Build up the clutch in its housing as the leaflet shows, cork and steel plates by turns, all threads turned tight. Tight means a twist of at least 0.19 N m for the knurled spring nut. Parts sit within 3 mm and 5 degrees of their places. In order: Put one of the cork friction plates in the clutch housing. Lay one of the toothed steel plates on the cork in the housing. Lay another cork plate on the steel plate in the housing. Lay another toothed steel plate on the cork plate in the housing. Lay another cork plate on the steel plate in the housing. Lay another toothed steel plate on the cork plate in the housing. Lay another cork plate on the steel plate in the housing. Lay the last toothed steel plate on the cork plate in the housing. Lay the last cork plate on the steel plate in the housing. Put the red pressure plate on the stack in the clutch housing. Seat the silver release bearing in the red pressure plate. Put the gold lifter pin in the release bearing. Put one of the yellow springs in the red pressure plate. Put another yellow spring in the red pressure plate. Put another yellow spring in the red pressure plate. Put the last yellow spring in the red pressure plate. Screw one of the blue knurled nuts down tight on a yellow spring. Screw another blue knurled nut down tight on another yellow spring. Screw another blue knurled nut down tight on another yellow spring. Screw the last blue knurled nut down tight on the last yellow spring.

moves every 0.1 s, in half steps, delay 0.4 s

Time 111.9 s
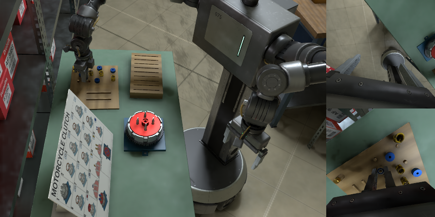C548 R435783541500600500520500598019e457687592 L578719402500600500438500579110e637631411

R586458410500518498500e508456430
R590462408500518498500e514456418
R588460412500518498500e518460416
R588460412500518500500e524460412
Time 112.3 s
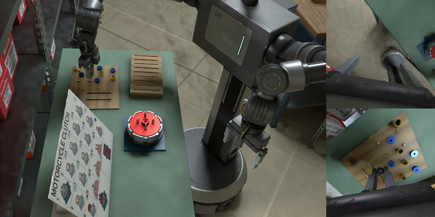C548 R444769532499600500527500596019e458680589 L578719402500600500438500579110e637630411

R588462410500518500500e530460410
R588470408500518500500e536468404
R590480406500520498500e538484404
R590492408500520498500
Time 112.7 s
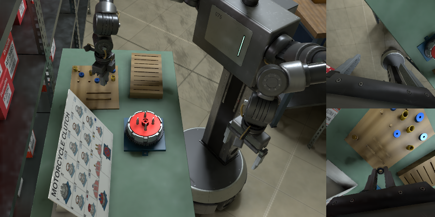C548 R462761514500600500539500592019e460670572 L578720402500600500438500579110e637631411

R590500408498518500500
R592504406498518500500
R590506408500518500500e568496402
R574516424500516500500e566496416
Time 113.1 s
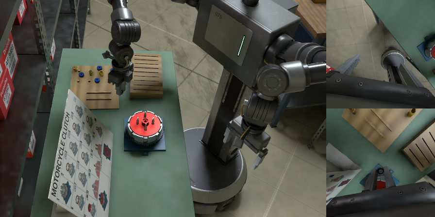C548 R481755494500600501552499586019e468664552 L578719402500600500438500579110e637630411

R556524442498512500500e550510438
R530530468498508500500
R508526490
R498514502
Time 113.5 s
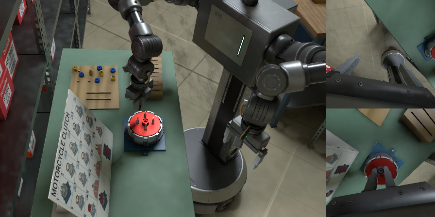C548 R499757476500600501562500578019e479665532 L578720402500600500438500579110e637630411

hold
hold
R502500500
hold
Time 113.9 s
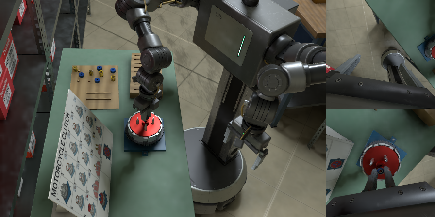C548 R505762470500600500566500575019e486668523 L578719402500600500438500579110e638631411

hold
hold
hold
R502502500
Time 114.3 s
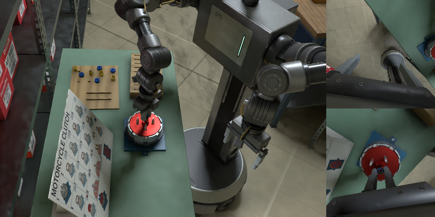C548 R505762470500600500566500575019e486669523 L578720402500600500438500579110e638631411

R502508502
R500514502
R500516502
R500514502
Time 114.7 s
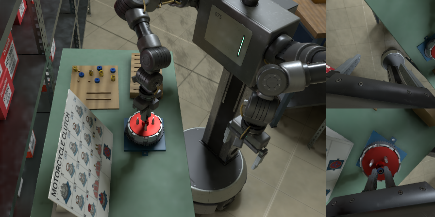C548 R505762470500600500566500575019e486669523 L578719402500600500438500579110e638631411

R500510500
R500506500
hold
hold
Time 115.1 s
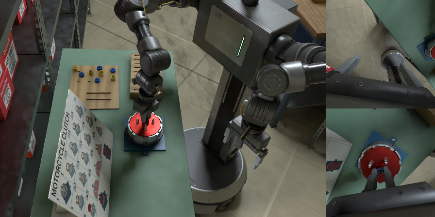C548 R505765470500600500566500575019e486670523 L578719402500600500438500579110e638631411

hold
R498504498
hold
R496504496
R496504496
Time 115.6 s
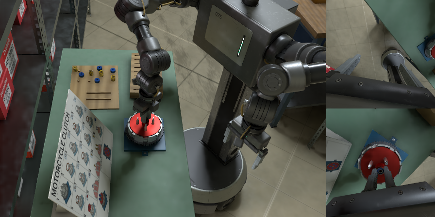C548 R505766470500600500566500575019e486671523 L578719402500600500438500579110e637631411

R498504496
R502502498
R504502500
R504502502
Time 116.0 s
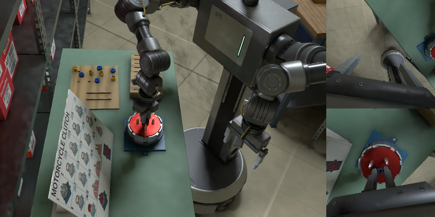C548 R505766470500600500566500575019e486671522 L578719402500600500438500579110e638631411

R502502504
R500502506
R498502506
hold
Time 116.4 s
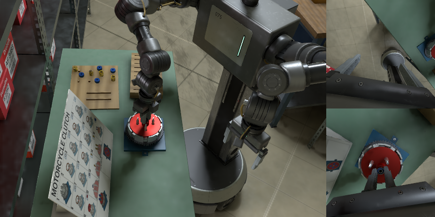C548 R505766470499600500566500575019e486671522 L578719402500600500438500579110e638631411

R496502502
hold
R496502500
R498502498
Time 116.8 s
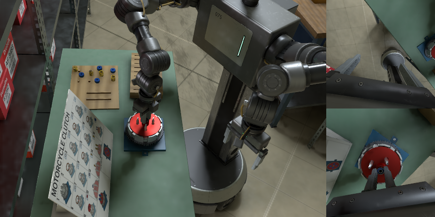C548 R505766470500600499566501575019e486671523 L578720402500600500438500579110e638631411

R500502500
hold
hold
hold
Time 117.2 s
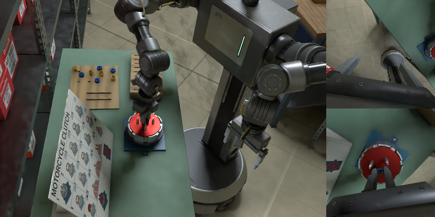C548 R505766470500600500566500575019e486671523 L578719402500600500438500579110e638631411

R502502502500500498510
R502502502500500498506
hold
hold
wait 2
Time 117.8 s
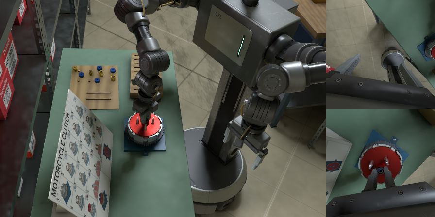C548 R505766470500600500566500575019e486671523 L578719402500600500438500579110e637631411

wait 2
R500496500
R498492498
R500488498
R500490500
R500494500
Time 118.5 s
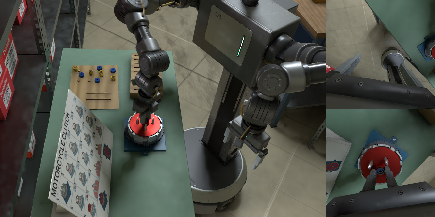C548 R505766470500600500566500575025e485672523 L578719402500600500438500579110e638631411

hold
hold
hold
R500500502500500500474
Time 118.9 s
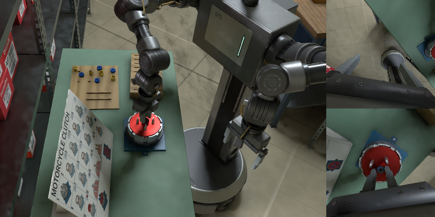C548 R505764470500600500566500575025e486671523 L578719402500600500438500579110e638631411

hold
hold
hold
hold
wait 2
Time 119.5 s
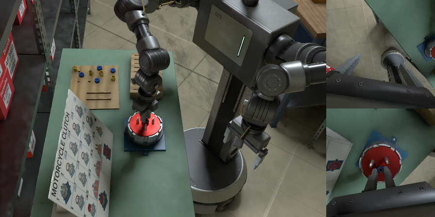C548 R505764470500600500566500575012e486670523 L578719402500600500438500579110e638631411

hold
R500502500
R500508500
R500514500
R500520500
R500528500
R500534500
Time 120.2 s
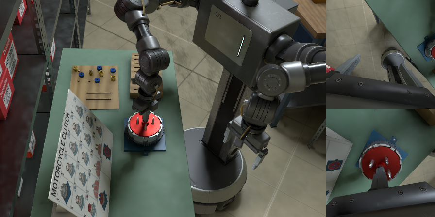C548 R505764470500600500566500575000e486670523 L578719402500600500438500579110e638631411

R500536500502500500500
R500534500
hold
R500536500
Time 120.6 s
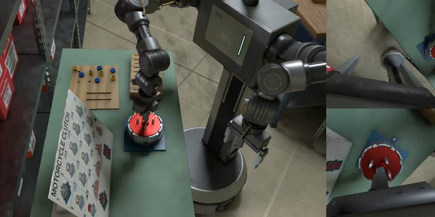C548 R505766470500600499566500575000e486672523 L578719402500600500438500579110e637631411

hold
hold
R500520500500500500524
R498502502
R494474504
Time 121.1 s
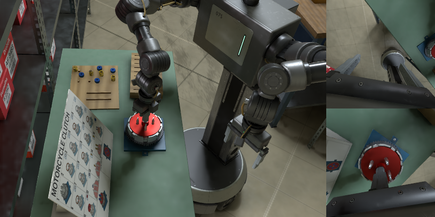C548 R505766470500600500566500575000e486672522 L579719403500600500438500579110e637631411

R482446510e494454520
R454444528500500500500
R422464546
R398486556
R386496559
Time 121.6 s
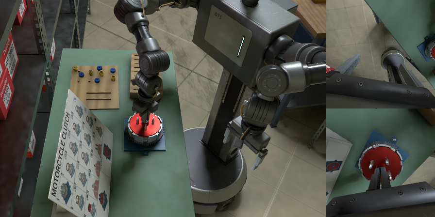C548 R504765470500600500566500575013e485671523 L578720402500600500438500579110e638631411

R384502559
R390506559e464498562
R394516561e468506556
R394526559e472516548
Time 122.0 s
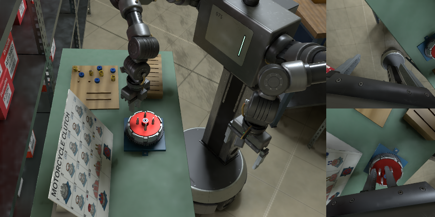C548 R491756477500600500566500575024e479664533 L578719402500600500438500579110e638630411

R392536559e474524542
R390538559
R392536557e478540532
R394536557e482546524
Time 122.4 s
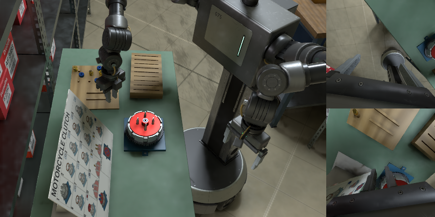C548 R467758489500600500566500575024e470665546 L578719402500600500438500579110e638630411

R406538550e486550516
R424542542e490548508
R454540526e496542498
R480532510
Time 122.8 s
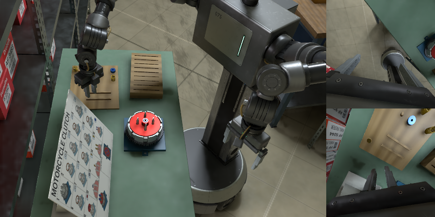C548 R445765501500600500566500575024e465671554 L578720402500600500438500579110e637630411

R498518500
hold
hold
hold
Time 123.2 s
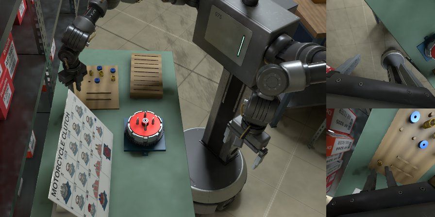C548 R429773510500600500566500575024e463680556 L578719402500600500438500579110e638631411

hold
R498506500
R500514500
R500524498
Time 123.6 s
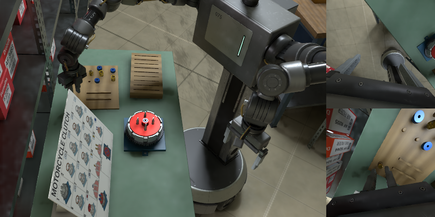C548 R428776510500600500566500575024e463682556 L578719402500600500438500579110e638631411

R500530498
R500530500
R500522500
R500510500
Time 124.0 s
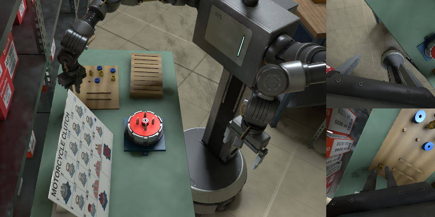C548 R428778510500600500566500575024e463684555 L578719402500600500438500579110e637631411

hold
hold
hold
hold
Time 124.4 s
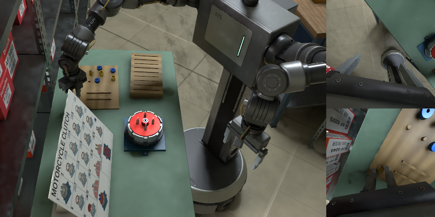C548 R428783509500600500566500575024e463687554 L578719402500600500438500579110e638631411

R500500500500500500476
hold
hold
hold
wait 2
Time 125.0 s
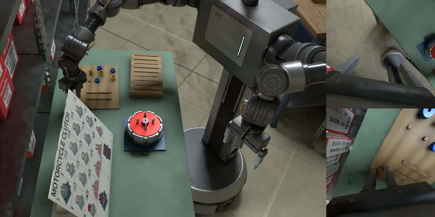C548 R428783509500600500566500575024e463688554 L578719402500600500438500579110e638631411

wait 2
R500484500
R502466500
R512444494
R528432486
R556432470
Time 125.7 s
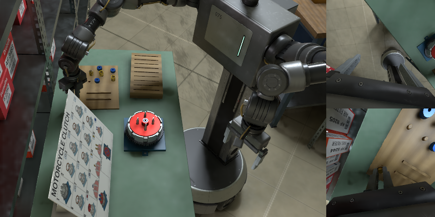C548 R428783509500600500566500575013e463688554 L578719402500600500438500579110e638631411

R584442456
R602450446e512456486
R604452445
R606452443
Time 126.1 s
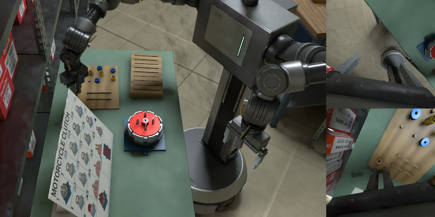C548 R432771508500600500566500575013e463681556 L578719402500600500438500579110e637631411

R604454443e526460462
R606456443e534456450
R608464443e536466446
R612480441e536484442
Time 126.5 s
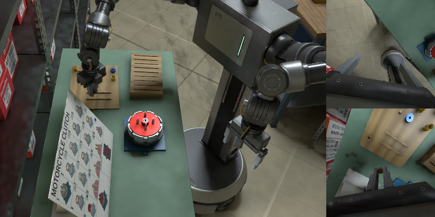C548 R453761497499600500566500575013e465671554 L578719402500600500438500579110e637630411

R612494439e544486434
R612502439e552486430
R608506441e552494432
R592514452e544510440
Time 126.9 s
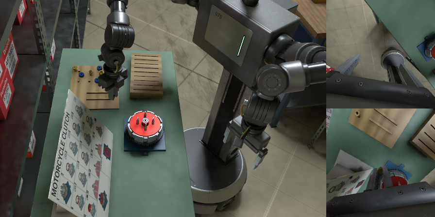C548 R475752485499600500566500575013e471664545 L578719402500600500438500579110e637630411

R572524464e534520452
R540528480e518522472
R512526494e504520488
R500516500e498510498
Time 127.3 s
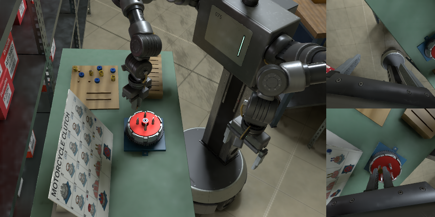C548 R498753473500600500566500575013e482661531 L578719402500600500438500579110e637631411

hold
hold
hold
hold
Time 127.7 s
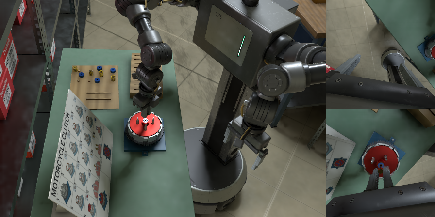C548 R505758470500600500566500575013e487665524 L578719402500600500438500579110e637631411

hold
hold
R500504502
R500508500
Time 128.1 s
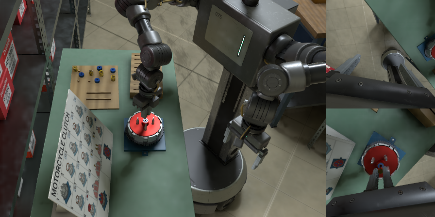C548 R505759470500600500566500575013e486666524 L578720402500600500438500579110e637630411

R500514500
R500520500
R500522502
R500522502
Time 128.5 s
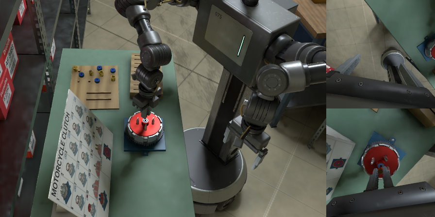C548 R505759470500600500566500575013e486666523 L578719402500600500438500579110e637630411

R500518500
R500512500
hold
R500502502
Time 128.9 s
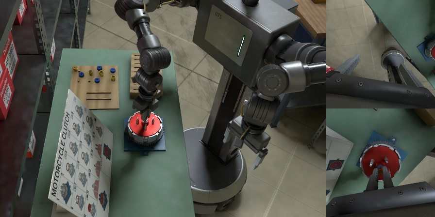C548 R505763470500600500566500575013e486669523 L578720402500600500438500579110e638630411

hold
hold
R500500500500500500515
hold
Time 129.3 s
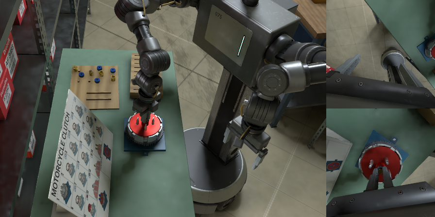C548 R505765470500600500566500575013e486671522 L578719402500600500438500579110e638630411

hold
hold
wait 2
R500500502
hold
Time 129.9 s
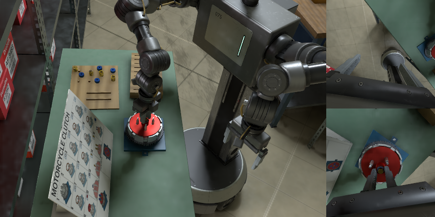C548 R505765470500600500566500575029e486671523 L578719402500600500438500579110e637630411

hold
R500500500
hold
R500498500
R500484502
R496468506
R486460530
R472460558
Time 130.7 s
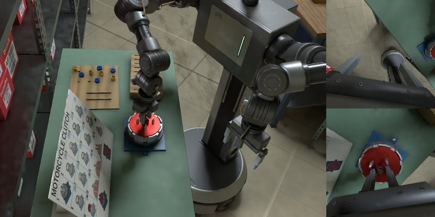C548 R505765470500600500566500575028e486671523 L578719402500600500438500579110e637630411

R454472590e444472582
R445486610e438478600
R441498622e439488610
R441502622e445494614
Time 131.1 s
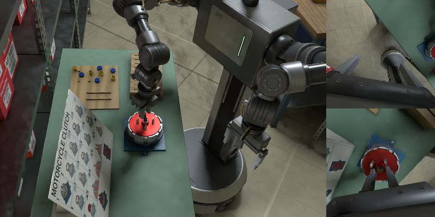C548 R503759474500600500566500575028e484667525 L578720402500600500438500579110e637630411

R445512620e451504616
R445524618e457516616
R445534616e465522614
R443538616e471526618
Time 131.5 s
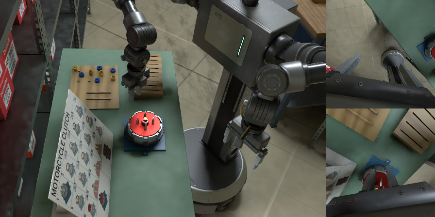C548 R491757496500600500566501575028e472662545 L578719402500600500438500579110e638631411

R443538616e481526616
R445540614
R453542604
R460544586
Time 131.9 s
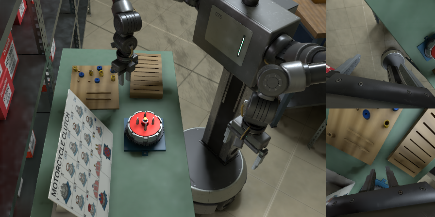C548 R480762520500600500566500575028e462665569 L578719402500600500438500579110e638631411

R474540552
R488532522
R498518504
hold
